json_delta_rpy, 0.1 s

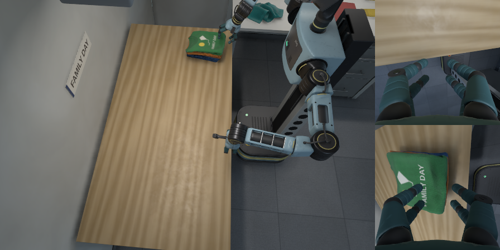R 400 -269 917, 33 -5 -94, -93 14 -34, 54, tips 19 -35 131, 19 35 131, -19 35 131, -19 -35 131. L 379 419 931, -3 -21 -98, -11 -97 21, 34, tips 18 25 131, 19 -25 131, -19 -25 131, -19 25 131. Base. Camera 553 878 2039, 3 -44 -90, -100 -6 0

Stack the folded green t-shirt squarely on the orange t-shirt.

{"right": {"position": {"x": 3.4, "y": -2.2, "z": 5.5}, "rotation": {"roll": 0.3, "pitch": 1.5, "yaw": 0.0}, "grip": 0.54, "thumb": {"thumb_x": 0.0, "thumb_y": -1.8, "thumb_z": 0.0}, "index": {"index_x": 0.0, "index_y": 1.2, "index_z": 0.0}, "middle": {"middle_x": 0.0, "middle_y": 1.3, "middle_z": 0.0}, "ring": {"ring_x": 0.0, "ring_y": -1.4, "ring_z": 0.0}}}
